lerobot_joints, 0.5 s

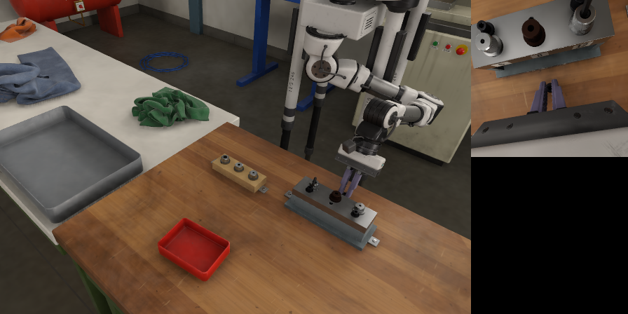R joints -118 72 79 134 101 86 -13, 542 273 30, 41 0 -91, 0 -100 0, 10. Torso joints 579. Base. Camera 1250 453 679, -61 -48 -63, -63 77 2
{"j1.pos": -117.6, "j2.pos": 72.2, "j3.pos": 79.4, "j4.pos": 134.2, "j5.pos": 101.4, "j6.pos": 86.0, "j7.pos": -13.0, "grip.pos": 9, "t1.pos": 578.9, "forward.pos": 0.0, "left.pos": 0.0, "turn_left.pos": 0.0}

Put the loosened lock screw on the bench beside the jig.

{"j1.pos": -117.4, "j2.pos": 71.2, "j3.pos": 78.9, "j4.pos": 134.2, "j5.pos": 101.8, "j6.pos": 87.0, "j7.pos": -12.7, "grip.pos": 0, "t1.pos": 578.0, "forward.pos": -0.1, "left.pos": 0.1, "turn_left.pos": 0.0}
